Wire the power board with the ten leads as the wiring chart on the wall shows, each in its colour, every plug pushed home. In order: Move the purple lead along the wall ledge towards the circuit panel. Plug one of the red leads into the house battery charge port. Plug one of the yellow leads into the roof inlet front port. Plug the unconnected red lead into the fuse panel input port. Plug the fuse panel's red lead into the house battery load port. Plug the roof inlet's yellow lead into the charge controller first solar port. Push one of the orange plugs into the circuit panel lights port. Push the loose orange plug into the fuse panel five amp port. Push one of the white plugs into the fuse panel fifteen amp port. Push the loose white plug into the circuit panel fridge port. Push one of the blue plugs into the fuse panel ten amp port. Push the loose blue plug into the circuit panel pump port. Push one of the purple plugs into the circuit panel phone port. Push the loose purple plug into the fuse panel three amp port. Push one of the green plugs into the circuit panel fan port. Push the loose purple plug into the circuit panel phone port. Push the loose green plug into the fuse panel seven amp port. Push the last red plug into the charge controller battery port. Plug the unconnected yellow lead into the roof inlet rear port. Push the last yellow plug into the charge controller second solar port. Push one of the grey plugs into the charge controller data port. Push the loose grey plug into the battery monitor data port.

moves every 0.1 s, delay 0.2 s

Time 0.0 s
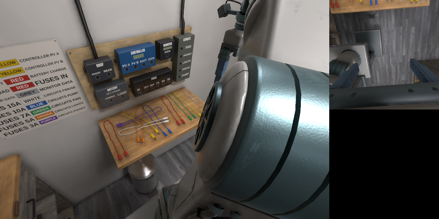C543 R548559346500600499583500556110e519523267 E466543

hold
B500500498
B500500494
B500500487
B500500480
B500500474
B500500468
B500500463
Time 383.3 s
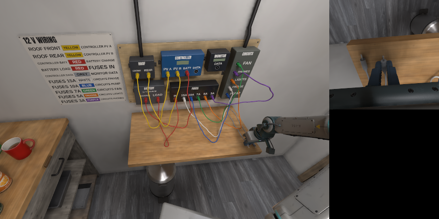C543 R610675368496597525401500486011e610558289 E515543

R466499492499495500500
R470500493497485499500
R476500494495475498500
R482501495493466497500
R486501497492460496500e512516506
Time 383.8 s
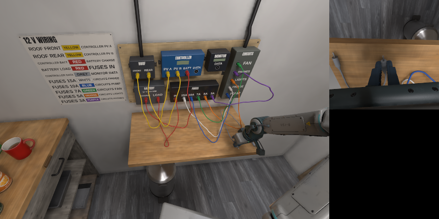C543 R594673364494597523404501473011e604552291 E515543

R488501498493457494500
R487501498493455493500
R488501497494456490500
R491503498494459487500
R496506498494469479500
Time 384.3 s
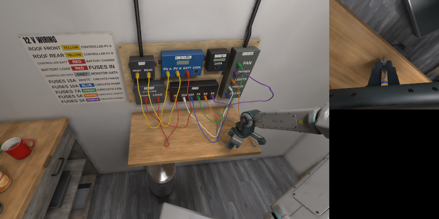C543 R586673363494600505447501415011e608560294 E515543

R502509498494481472500
R506509499496491468500
R508507500497497468500
R507504500499500476500e470509530
R505503500500501485510
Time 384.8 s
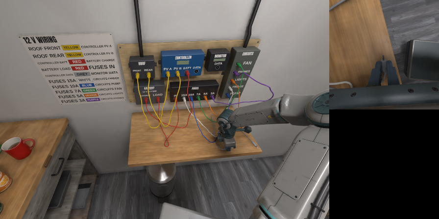C543 R585677362534594497494499400011e592557310 E515543

R503501499500501493505
hold
hold
R501500500500500500484
R501498500
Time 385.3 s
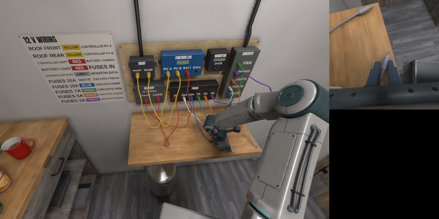C543 R587678362557582496494500400016e583560319 E515543

R501496499
R503490499
R504486500
R504486500
R503489500
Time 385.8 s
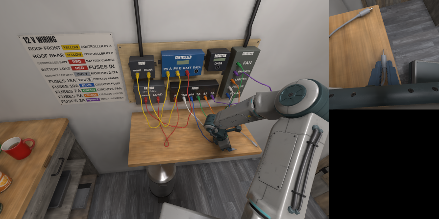C543 R587676362557582496494500400010e583558318 E515543

hold
hold
hold
R500499500
hold
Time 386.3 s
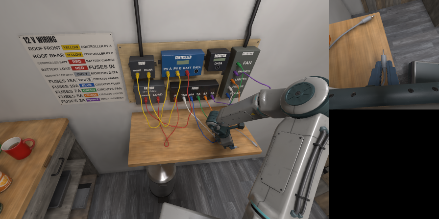C543 R589671362557582496494500400010e583555315 E515543

R498500500
R493500500500499501500
R485499499500497501500
R475498499500495501500
R466498500500494501500
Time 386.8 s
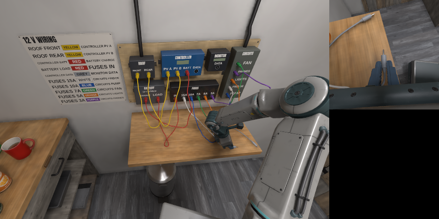C543 R587671361556583497495500400010e582555315 E515543

R462498500500494501500
R460497498500493501500e486499507
R458496496500491501500
R456496494500487501500
R453494492500484500500
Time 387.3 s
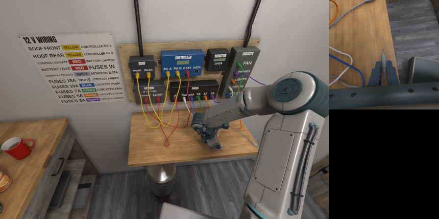C543 R568670361555584504507500400010e575554318 E515543

R451492490500482500500
R448491489500481500500e477493500
R450489488500479500500e479492498
R455485487500478500500e481487491
R460480485500476501500e485482483
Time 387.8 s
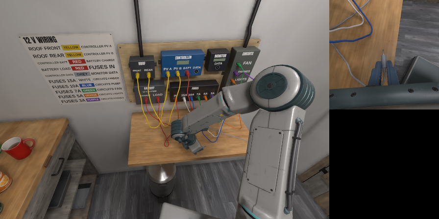C543 R541666356551584521538500407010e563550319 E515543

R466475483500474501500
R470471483500473500500
R472468484499472500500
R478467488499473500500
R487465493500477501500e502472443
